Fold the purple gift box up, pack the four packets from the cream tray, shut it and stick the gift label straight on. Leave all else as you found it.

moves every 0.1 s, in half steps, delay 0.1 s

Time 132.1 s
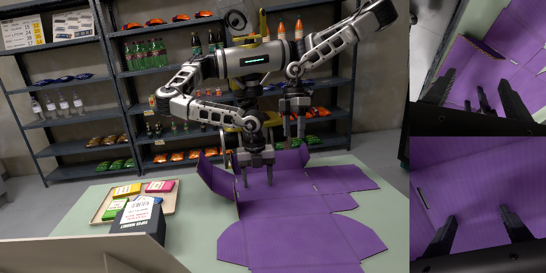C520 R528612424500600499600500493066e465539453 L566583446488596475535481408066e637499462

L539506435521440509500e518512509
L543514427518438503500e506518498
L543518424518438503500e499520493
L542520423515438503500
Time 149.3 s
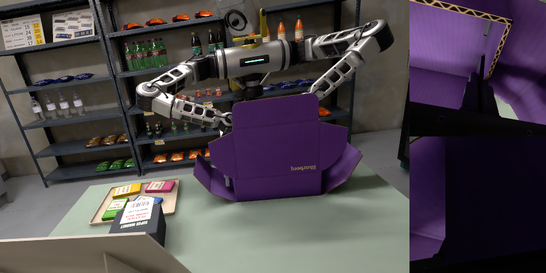C520 R510606418497576435600500495036e446535462 L570602416497590457600500493003e630514455

R497514500
R496516501
R496516501498500501500
hold
hold
L499502498500500500500
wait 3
L499502498500500500519
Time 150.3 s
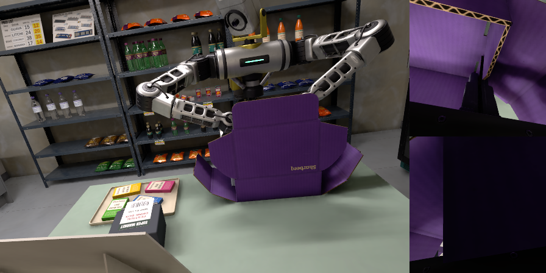C520 R510606418497576435600500495003e446535462 L570602416497590457600500493003e630514455

hold
hold
hold
L500496497
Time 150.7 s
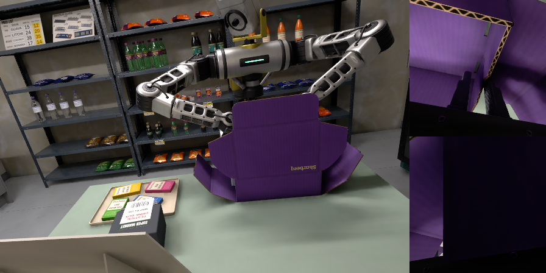C520 R510606418497576435600500495003e446535462 L570602416497590457600500493022e630514455

L502484499503502500500
L503462500504502499500
L510428505506500498500
L525408511507498499500e533438530
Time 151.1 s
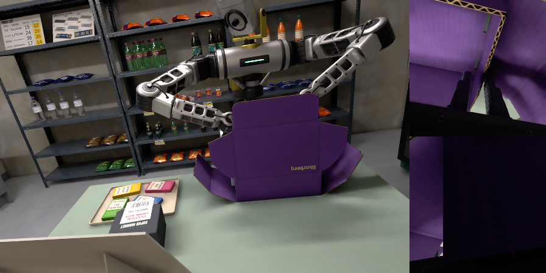C520 R510606418497576435600500495003e446535462 L570598416497591458600500492022e631511456

L550410515511496501500e554442546
L575432515513496502500e572464557
L600466507510498505500e589492568
L612494499505500512500e596516579
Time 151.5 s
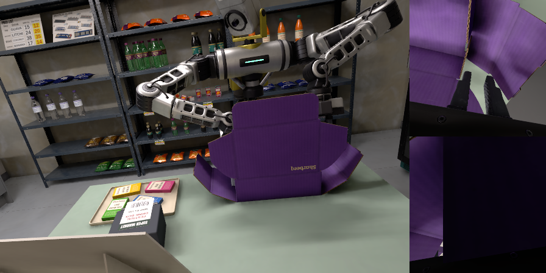C520 R510606418497576435600500495003e446535462 L581579419497594465600501495022e643500466

L611508495501500520500
L595518495502500530500
L571532497504500541500
L546544498503500544500
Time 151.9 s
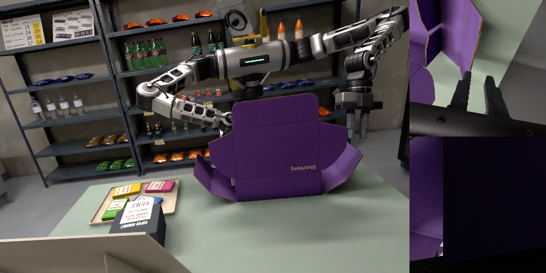C520 R510606418497576435600500496003e446535462 L604580419482593467598517495022e663507484

L520558496501500536500
L502560496499500524500
L492548499
L490528501
